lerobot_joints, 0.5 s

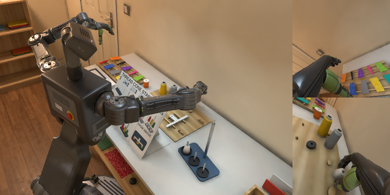R joints 87 34 -115 53 131 -36 -42, 652 -246 35, 0 0 -100, 75 66 0, 42, tips 15 18 124, 24 75 126, 6 76 125, -10 40 66, -22 38 59. L joints 99 73 -76 104 71 -67 33, 543 371 330, 26 0 -96, -96 1 -26, 96, tips 15 12 123, 21 -106 124, 4 -106 125, -13 -107 122, -28 -104 102. Torso joints 450. Base. Camera -474 -771 1008, 62 49 -61, 63 -78 2
{"right_j1.pos": 87.5, "right_j2.pos": 34.1, "right_j3.pos": -115.3, "right_j4.pos": 52.5, "right_j5.pos": 131.2, "right_j6.pos": -36.2, "right_j7.pos": -42.0, "right_grip.pos": 44, "right_thumb_x.pos": 15.2, "right_thumb_y.pos": 18.2, "right_thumb_z.pos": 124.5, "right_index_x.pos": 23.7, "right_index_y.pos": 74.9, "right_index_z.pos": 125.6, "right_middle_x.pos": 6.4, "right_middle_y.pos": 75.5, "right_middle_z.pos": 125.3, "right_ring_x.pos": -9.7, "right_ring_y.pos": 40.1, "right_ring_z.pos": 65.8, "right_little_x.pos": -21.6, "right_little_y.pos": 38.5, "right_little_z.pos": 59.3, "left_j1.pos": 99.3, "left_j2.pos": 73.0, "left_j3.pos": -75.8, "left_j4.pos": 103.9, "left_j5.pos": 70.9, "left_j6.pos": -66.6, "left_j7.pos": 33.0, "left_grip.pos": 100, "left_thumb_x.pos": 15.1, "left_thumb_y.pos": 12.0, "left_thumb_z.pos": 123.1, "left_index_x.pos": 21.1, "left_index_y.pos": -105.7, "left_index_z.pos": 124.2, "left_middle_x.pos": 4.0, "left_middle_y.pos": -106.2, "left_middle_z.pos": 125.3, "left_ring_x.pos": -12.5, "left_ring_y.pos": -106.9, "left_ring_z.pos": 121.5, "left_little_x.pos": -28.1, "left_little_y.pos": -104.4, "left_little_z.pos": 102.2, "t1.pos": 449.8, "forward.pos": 0.0, "left.pos": 0.0, "turn_left.pos": 0.0}

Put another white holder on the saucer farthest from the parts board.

{"right_j1.pos": 87.5, "right_j2.pos": 34.2, "right_j3.pos": -115.4, "right_j4.pos": 52.7, "right_j5.pos": 131.1, "right_j6.pos": -36.0, "right_j7.pos": -41.9, "right_grip.pos": 29, "right_thumb_x.pos": 15.3, "right_thumb_y.pos": 25.0, "right_thumb_z.pos": 124.5, "right_index_x.pos": 23.7, "right_index_y.pos": 65.9, "right_index_z.pos": 125.7, "right_middle_x.pos": 6.4, "right_middle_y.pos": 68.1, "right_middle_z.pos": 125.3, "right_ring_x.pos": -9.8, "right_ring_y.pos": 40.0, "right_ring_z.pos": 65.8, "right_little_x.pos": -21.4, "right_little_y.pos": 38.5, "right_little_z.pos": 59.3, "left_j1.pos": 99.3, "left_j2.pos": 73.0, "left_j3.pos": -75.8, "left_j4.pos": 103.9, "left_j5.pos": 70.9, "left_j6.pos": -66.6, "left_j7.pos": 33.0, "left_grip.pos": 100, "left_thumb_x.pos": 15.1, "left_thumb_y.pos": 12.0, "left_thumb_z.pos": 123.1, "left_index_x.pos": 21.1, "left_index_y.pos": -105.6, "left_index_z.pos": 124.2, "left_middle_x.pos": 4.0, "left_middle_y.pos": -106.2, "left_middle_z.pos": 125.3, "left_ring_x.pos": -12.5, "left_ring_y.pos": -106.9, "left_ring_z.pos": 121.5, "left_little_x.pos": -28.1, "left_little_y.pos": -104.4, "left_little_z.pos": 102.2, "t1.pos": 449.9, "forward.pos": -0.1, "left.pos": -0.1, "turn_left.pos": 0.0}
